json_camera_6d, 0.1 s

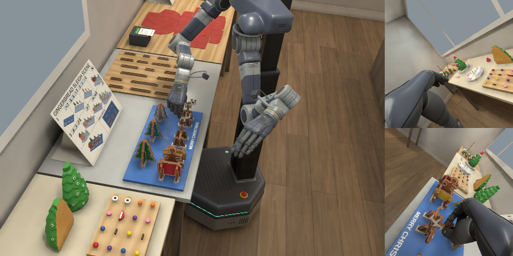R -57 -60 1849, -6 78 62, -25 59 -77, 0, tips 16 38 125, 17 56 125, 6 44 69, -10 41 61, -22 41 55. L 171 73 1392, -38 88 30, 57 -3 82, 96, tips 15 12 123, 21 -106 124, 4 -106 125, -13 -107 122, -28 -104 102. Base. Camera 2128, 6 -75 -66
{"right": {"position": [-0.057, -0.060, 1.849], "rotation": [0.966, 0.200, -0.161, -0.250, 0.589, -0.768], "gripper": 0.000, "thumb": [0.016, 0.038, 0.125], "index": [0.017, 0.056, 0.125], "middle": [0.006, 0.044, 0.069], "ring": [-0.010, 0.041, 0.061], "little": [-0.022, 0.041, 0.055]}, "left": {"position": [0.171, 0.073, 1.392], "rotation": [-0.727, -0.482, 0.489, 0.572, -0.032, 0.820], "gripper": 0.096, "thumb": [0.015, 0.012, 0.123], "index": [0.021, -0.106, 0.124], "middle": [0.004, -0.106, 0.125], "ring": [-0.013, -0.107, 0.122], "little": [-0.028, -0.104, 0.102]}, "base": [0.000, 0.000, 0.000]}

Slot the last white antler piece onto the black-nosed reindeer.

{"right": {"position": [-0.057, -0.060, 1.849], "rotation": [0.966, 0.200, -0.161, -0.250, 0.589, -0.768], "gripper": 0.000, "thumb": [0.016, 0.043, 0.123], "index": [0.017, 0.052, 0.124], "middle": [0.006, 0.044, 0.069], "ring": [-0.010, 0.041, 0.060], "little": [-0.021, 0.041, 0.055]}, "left": {"position": [0.171, 0.073, 1.392], "rotation": [-0.727, -0.482, 0.489, 0.572, -0.031, 0.820], "gripper": 0.096, "thumb": [0.015, 0.012, 0.123], "index": [0.021, -0.106, 0.124], "middle": [0.004, -0.106, 0.125], "ring": [-0.013, -0.107, 0.122], "little": [-0.028, -0.104, 0.102]}, "base": [0.000, 0.000, 0.000]}
